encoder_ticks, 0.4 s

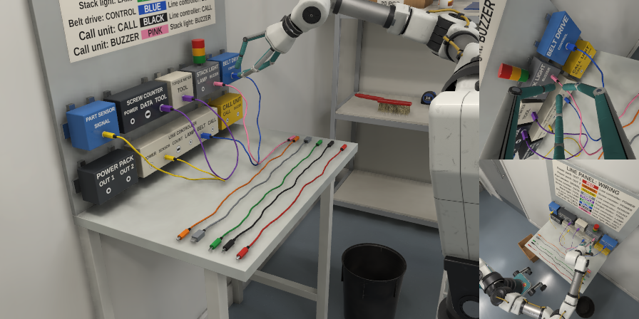R joints 105 69 -81 94 -107 59 26, 754 -368 248, 78 4 -63, -63 -3 -78, 18, tips 0 -16 200, 13 7 200, -13 8 199. Torso joints 245. Base. Camera -56 759 584, 54 -73 -41, -81 -58 -4
3245,2834,1131,3119,829,2721,2345,18,0,-16,200,13,7,200,-13,8,199,245,0,0,2048

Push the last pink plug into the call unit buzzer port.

3292,2885,1135,3322,693,2924,2645,18,0,-15,200,13,7,200,-13,8,199,245,0,0,2048
